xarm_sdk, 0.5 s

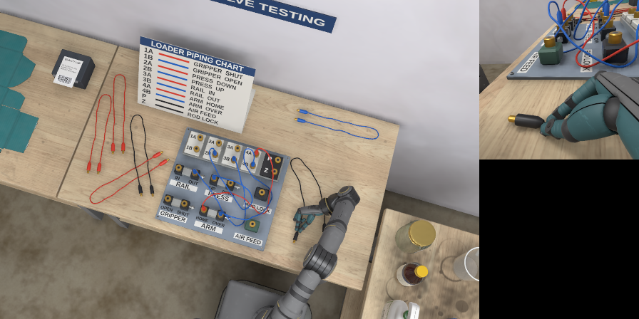R 418 1 2, -78 12 -62, 16 99 0, 0, tips 14 33 106, 14 46 106, 5 37 62. Base. Camera 30 140 1957, 28 7 -96, 29 -96 2
arm.set_servo_cartesian([417.7, 1.2, 2.1, -179.9, -51.8, 170.7])
arm.set_gripper_position(0)
arm.move_thumb(14.5, 33.2, 105.6)
arm.move_index(13.7, 46.0, 106.3)
arm.move_middle(5.5, 36.8, 62.0)
base.move(0.0, 0.0, 0.0)

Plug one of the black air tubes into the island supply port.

arm.set_servo_cartesian([417.4, 0.9, 3.3, -179.8, -51.4, 170.6])
arm.move_thumb(13.6, 46.5, 100.7)
arm.move_index(15.9, 31.6, 101.4)
arm.move_middle(5.5, 36.9, 54.0)
